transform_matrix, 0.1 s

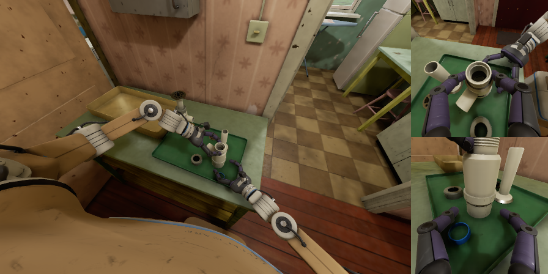R 407 58 36, 57 78 -26, 81 -59 0, 79, tips 0 -48 146, 0 47 146. L 430 98 137, 21 -77 -61, -96 -26 0, 40, tips 0 27 146, 0 -29 146. Base. Head 21 50. Camera 89 29 625, 60 23 -77, 36 -93 0
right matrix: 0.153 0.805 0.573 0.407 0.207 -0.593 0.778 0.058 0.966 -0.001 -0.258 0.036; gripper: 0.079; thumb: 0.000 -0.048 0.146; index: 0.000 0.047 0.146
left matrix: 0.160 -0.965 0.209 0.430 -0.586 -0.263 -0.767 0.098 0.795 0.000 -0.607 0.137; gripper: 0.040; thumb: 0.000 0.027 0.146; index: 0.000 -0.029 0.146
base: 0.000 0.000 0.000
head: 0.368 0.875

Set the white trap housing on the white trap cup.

right matrix: 0.153 0.805 0.573 0.407 0.207 -0.593 0.778 0.058 0.966 0.000 -0.258 0.036; index: 0.000 0.048 0.146
left matrix: 0.161 -0.964 0.210 0.430 -0.586 -0.264 -0.766 0.098 0.795 0.000 -0.607 0.137; gripper: 0.025; thumb: 0.000 0.016 0.143; index: 0.000 -0.011 0.141
